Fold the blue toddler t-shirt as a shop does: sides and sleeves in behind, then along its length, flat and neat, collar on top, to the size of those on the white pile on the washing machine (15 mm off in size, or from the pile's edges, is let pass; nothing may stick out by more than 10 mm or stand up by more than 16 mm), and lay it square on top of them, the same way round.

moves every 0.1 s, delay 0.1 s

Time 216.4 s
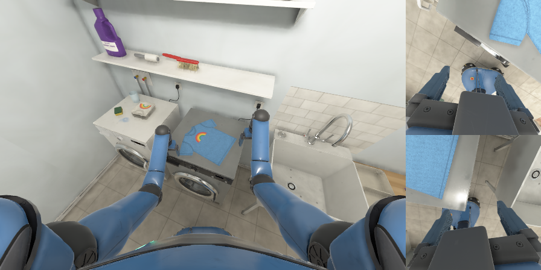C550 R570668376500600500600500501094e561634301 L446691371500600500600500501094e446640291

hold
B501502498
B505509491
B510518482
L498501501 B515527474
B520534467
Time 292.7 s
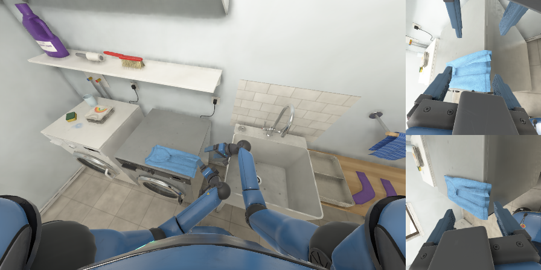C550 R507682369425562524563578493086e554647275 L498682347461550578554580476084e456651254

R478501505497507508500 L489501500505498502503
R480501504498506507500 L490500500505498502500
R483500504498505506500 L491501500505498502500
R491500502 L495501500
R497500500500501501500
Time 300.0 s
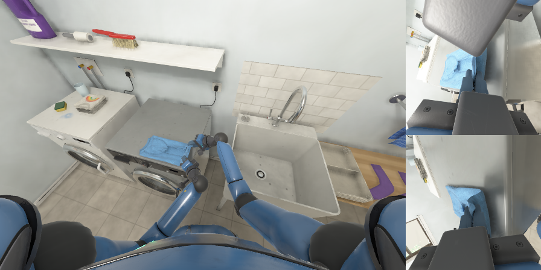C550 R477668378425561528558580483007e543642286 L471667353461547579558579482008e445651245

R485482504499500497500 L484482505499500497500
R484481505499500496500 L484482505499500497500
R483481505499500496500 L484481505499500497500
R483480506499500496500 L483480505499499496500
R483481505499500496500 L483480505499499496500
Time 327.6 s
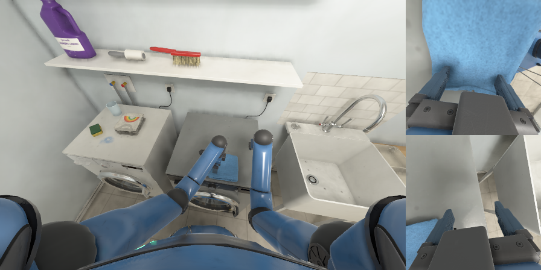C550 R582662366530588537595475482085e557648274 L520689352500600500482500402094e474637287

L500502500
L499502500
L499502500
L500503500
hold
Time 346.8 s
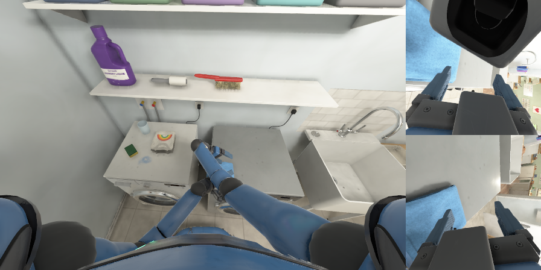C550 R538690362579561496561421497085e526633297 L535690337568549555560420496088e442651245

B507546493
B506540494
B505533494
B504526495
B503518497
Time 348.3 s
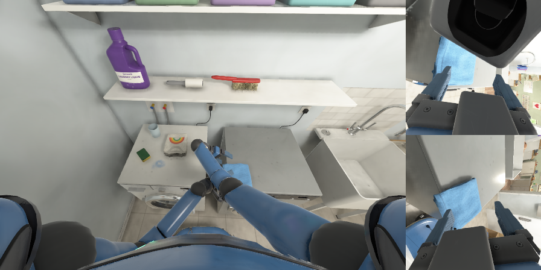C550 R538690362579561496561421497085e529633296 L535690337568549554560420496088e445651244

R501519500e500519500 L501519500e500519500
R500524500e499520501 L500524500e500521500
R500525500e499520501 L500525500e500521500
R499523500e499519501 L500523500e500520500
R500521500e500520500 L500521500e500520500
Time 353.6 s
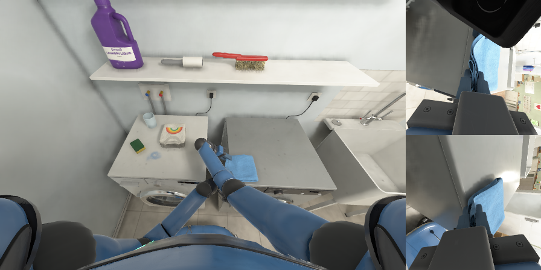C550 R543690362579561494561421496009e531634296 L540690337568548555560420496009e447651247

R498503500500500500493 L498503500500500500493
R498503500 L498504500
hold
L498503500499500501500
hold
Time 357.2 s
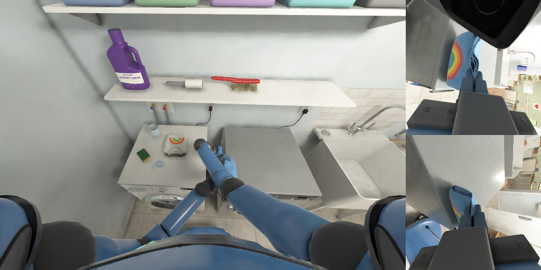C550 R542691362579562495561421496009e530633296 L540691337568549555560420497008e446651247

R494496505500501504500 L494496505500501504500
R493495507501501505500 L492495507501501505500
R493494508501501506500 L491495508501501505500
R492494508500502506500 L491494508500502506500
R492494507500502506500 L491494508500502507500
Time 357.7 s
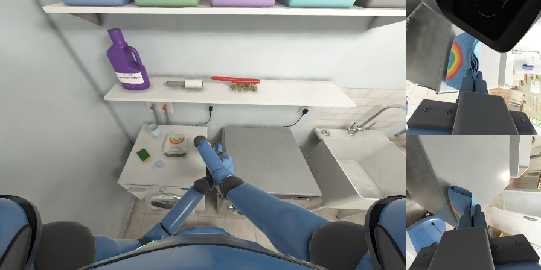C550 R539689366573568494568427494009e530631299 L536689340565554554566425495008e447651248

R492494507501502507500 L490494508501502507500
R491494508501502507500 L489494507501502507500
R491494508501502507500 L489493508501502507500
R492494508501503508500 L489493509501503508500
R492493508501503509500 L489493509501503508500
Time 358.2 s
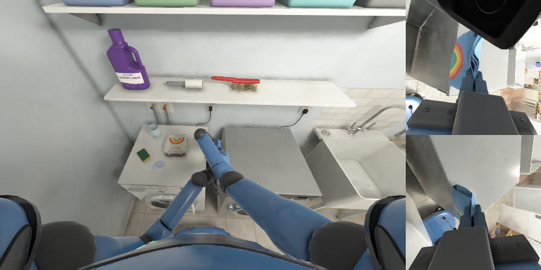C550 R534686370563577492577437490009e530629303 L530685345560561552575435490008e449651250

R491493508502503509500 L489493508501503508500
R491493507502504509500 L489493508502503509500
R492493507501504509500 L489493508502504509500
R493493507502504509500 L490493507502504510500
R494493506502505509500 L490492507502504510500
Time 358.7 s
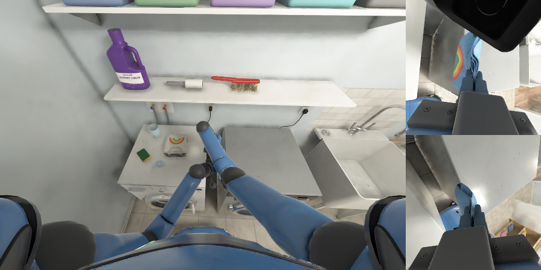C550 R529681375547588490586452482009e531626306 L523681350551570550585450483008e451651254

R495493504502505510500 L491492506502505510500
R496493504503505511500 L491493506503505510500
R497493503503505511500 L493493504503505510500
R498493502503505510500 L495492503503505511500
R500493501503506510500 L496493502503506511500
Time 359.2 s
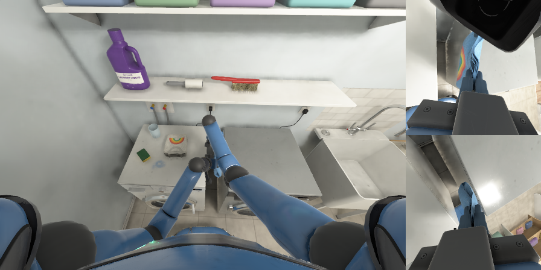C550 R527678376530595491591469473009e535628306 L519678353543576549590466473008e453650258

R501493500504506511500 L497493501504506511500
R503493498505506511500 L497493501505506511500
R503493497505507512500 L497493500505507512500
R503494496505508512500 L498493498505508512500
R503494495506508512500 L498493498506508512500
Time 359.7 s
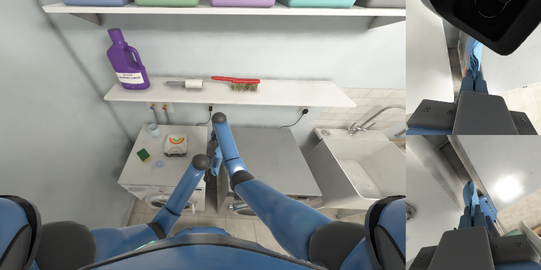C550 R528674376508600497591491460009e542633301 L517674353532580551591489460008e456650260

R504494495506508513500 L497493498506508513500
R504493494506509513500 L497493498507509513500
R503494494507509512500 L497493498507509512500
R503494494508510511500 L497494498507510511500
R504494493508510511500 L497494498508510510500
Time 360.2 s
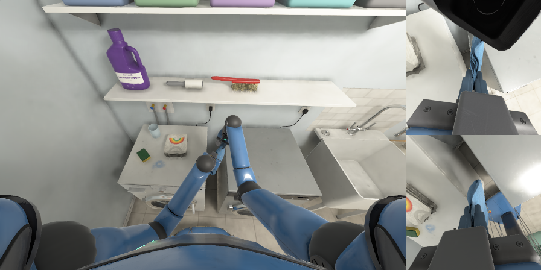C550 R530671373485598510582518446009e549640291 L516670352522580556582516445008e456650259

R503494493507510510500 L497494498508510510500
R503495493507510509500 L497494499507510509500
R503495494507510508500 L497495500507510508500
R504496495507510507500 L497496501507510507500
R503496496506510506500 L497496502506510505500
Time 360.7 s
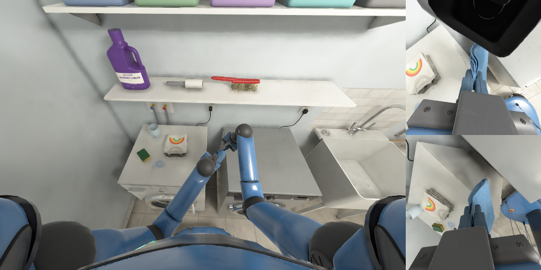C550 R532668370472592527565539435009e553646279 L514667352520575563566537435008e454651256

R502496496505510504500 L496496503505510504500
R502497497505510504500 L496496503505509504500
R500497497505509504500 L496496503505509503500
R500497497504509503500 L495497504505510503500
R499497498504510502500 L494498504504510503500
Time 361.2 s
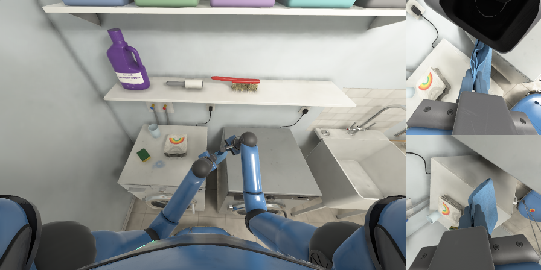C550 R533666368471586542547551428009e553649270 L512665354527570566548549427008e452651254

R498497498504510502500 L494497505504509503500
R496497498504509503500 L493497505504509502500
R496498498504509502500 L492497505504509502500
R495498498504509502500 L492497506504509502500
R495498499504509502500 L492498506504509501500
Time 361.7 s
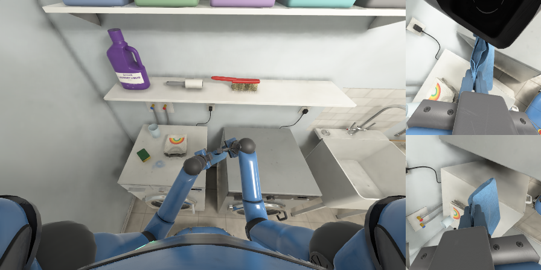C550 R531665367477581553532558425009e553650263 L508664357536567565533557424008e450651252

R495498499503509501500 L492499506503509501500
R494498499503509501500 L492498506502509501500
R494498500503509501500 L492498506502508501500
R494498499502508501500 L493498506502508501500
R494498499502507500500 L493498506502508500500
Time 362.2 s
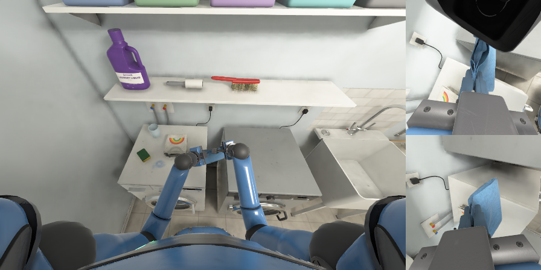C550 R528664366485578561518562424009e552651259 L504663360546564561519561423008e449651253

R494498500502507500500 L493499506502507500500
R494499500501507501500 L493500506501507501500
R494499500501507501500 L493499506501507501500
R495499500501507500500 L494498506501507500500
R495499500501506500500 L494499505501506500500
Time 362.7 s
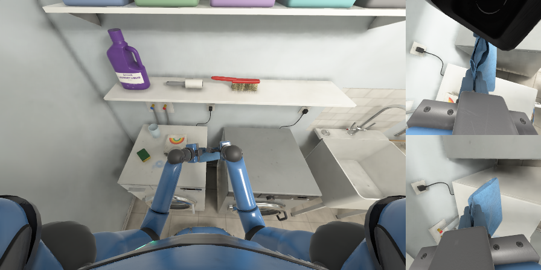C550 R525664366493577564508564424009e551651259 L500663363554563556508563422008e449651257

R495499500500506500500 L494500504500506500500
R495499500500505500500 L495499504500505500500
R498500500500503500500 L497499503
L500500501500501500500
hold
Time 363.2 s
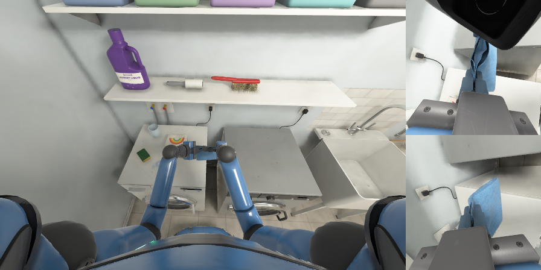C550 R523663366497577564503564423009e550650260 L498663365557563553503563422008e449650260

R500499499 L500499499
hold
hold
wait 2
B500501500
B501508500
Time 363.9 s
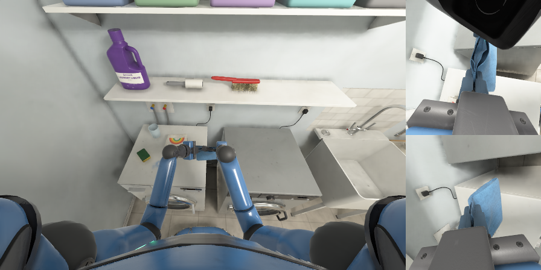C550 R523663366497577564503564423009e550650260 L498663365557563553503563422008e449650260

B503520501
B506534501
B508545501
B509552502
B509556503
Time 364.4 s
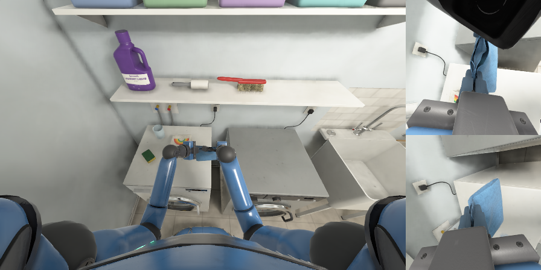C550 R522663366497576564502564424009e545650261 L497662365557563553503563422008e444650260

B509556502
B508553501
B507547501
B506538501
B504527501
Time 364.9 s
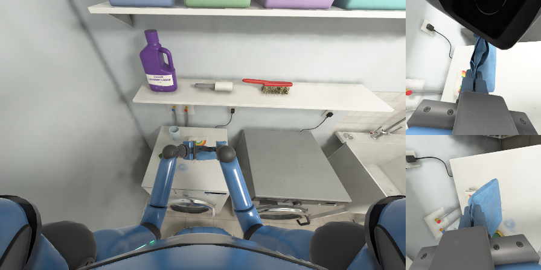C550 R523663366498577564503564423009e549650260 L498663365558563553503563422008e448650260

B502515501
hold
hold
hold
hold
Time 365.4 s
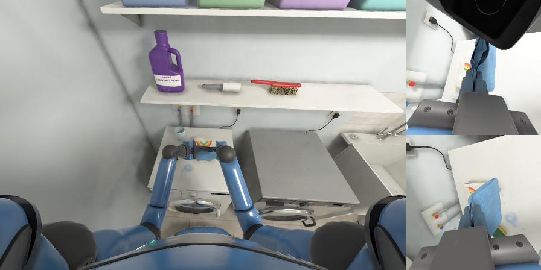C550 R522663366497577564503564423009e549650260 L497663365557563553503563422008e448650260

hold
hold
hold
hold
hold
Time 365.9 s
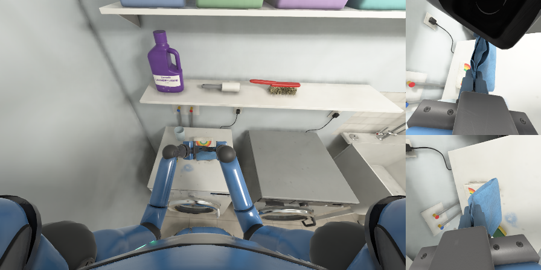C550 R523663366498577564503564423009e551650260 L498663365558563553503563422008e450650259

hold
hold
hold
hold
hold
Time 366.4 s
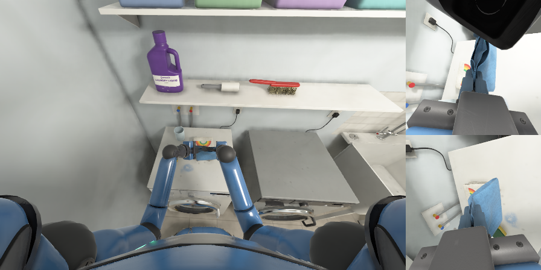C550 R523663366497577564503564423009e550650260 L498663365557563553503563422008e449650260

hold
hold
R500499502 L500499502501500500500
R499498505501501501500 L499498505
R498497507502501501500 L498497508502500501500
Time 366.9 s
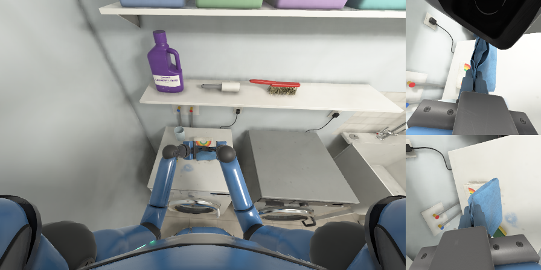C550 R522663367497576565502565424009e550650261 L497662366557562553503563423008e449650260

R498497509503500500500 L497496510503501501500
R497496512503500500500 L497496511503501500500
R497495513503501500500 L497496513503500500500
R497495515504501500500 L497495515503500500500
R496495516504501500500 L497495517504501500500
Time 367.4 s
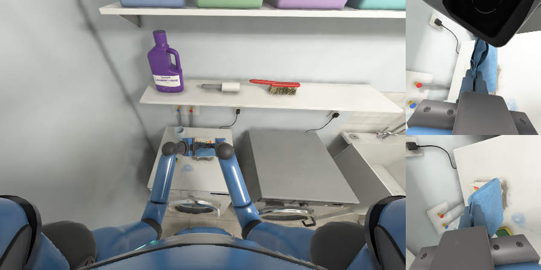C550 R521661373498573568501568427009e548650264 L496660372557560556502567426008e450650265

R496496517504501500500 L496496518504501500500
R496496519505501501500 L495496520505501500500
R495497521505501501500 L495497521505501500500
R495498521504501500500 L495498522504501500500
R495498521504501500500 L495499523504501501500
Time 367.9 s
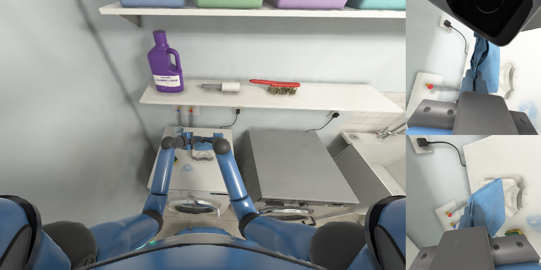C550 R518659385499567574500574433009e546648271 L493659384559555559501573432008e450648273

R494499522505501500500 L494499523505501500500
R494500523505501500500 L494500523505501500500
R494499522505502500500 L494500523505501500500
R495499522505502500500 L494499523505501500500
R495499522504501500500 L495499523504501500500
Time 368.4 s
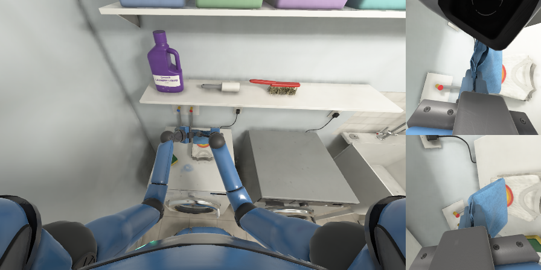C550 R515659397501560580498580440009e543645279 L490659397560549563499579439008e449644282

R496499521504501500500 L496499522503501500500
R497500521 L497500522503501500500
R498500521503500500500 L498500521503500500500
R499500519503500500500 L498500520503500500500
R499501517 L499500518
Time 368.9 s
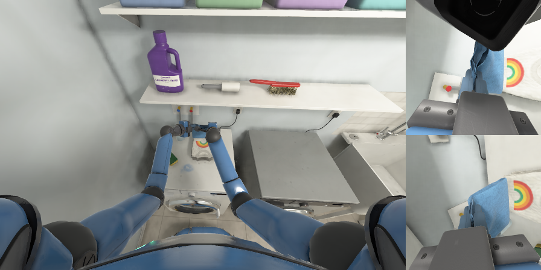C550 R514660408502556583498583444009e540641286 L489659408561546564499582443008e449639292

R499500517502501500500 L499501516502500500500
R499500515 L499501515
R499500513502500500500 L499501514501500501500
R500500511 L499500511
R500501509 L500500509501500500500
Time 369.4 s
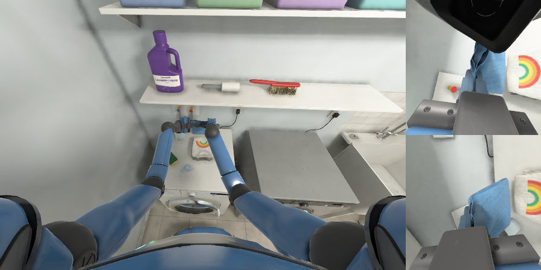C550 R513660417503554584498584447009e538638293 L488660418561545565498583445008e449635299

R500500507 L500500507
R500500505501500500500 L500500506501500500500
hold
hold
R500499500
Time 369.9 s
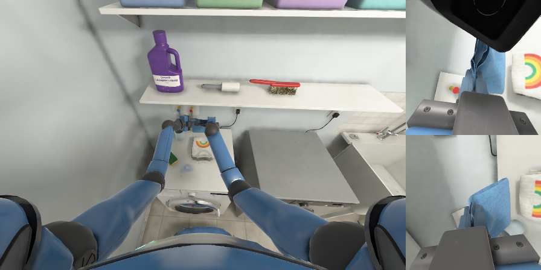C550 R513661420503553585498585447009e538637295 L488660420561544566498584446008e449633302

hold
hold
hold
R499499499 L499499500
hold
hold
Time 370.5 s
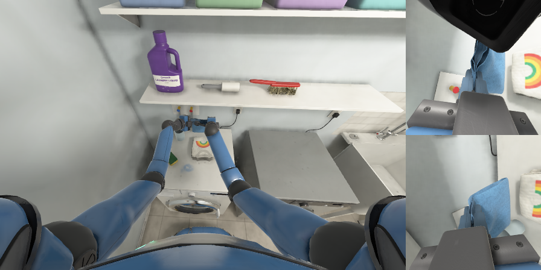C550 R513660420503553585498585447009e538636295 L488660421561544566498584446008e449633302

hold
R500499500
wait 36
R500504500 L500504499
R500508500 L500508499
R500511500 L500511500
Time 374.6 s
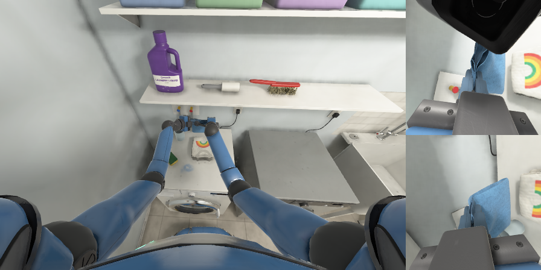C550 R513662420503553585498585447009e538636295 L488662420561544566498584445008e449633302

R500512500 L500512500
R500513500 L500513500
R500513499 L500512499
R500511496 L500511496
R500510492 L500511492
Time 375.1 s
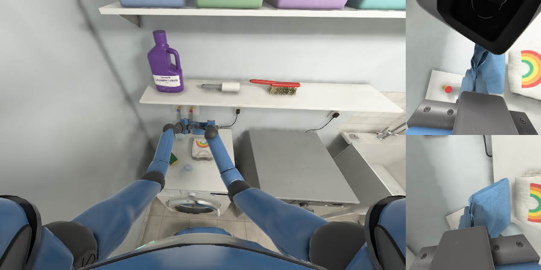C550 R513669419503553585498585447009e538637294 L488669420561544566498584445008e449633302

R500509486501500500500 L500510487501500500500
R500509483502500500500 L500509483502500500500
R500509483 L500508483
R500508484501500500500 L500508484
R500508486501500500500 L500508485501500499500
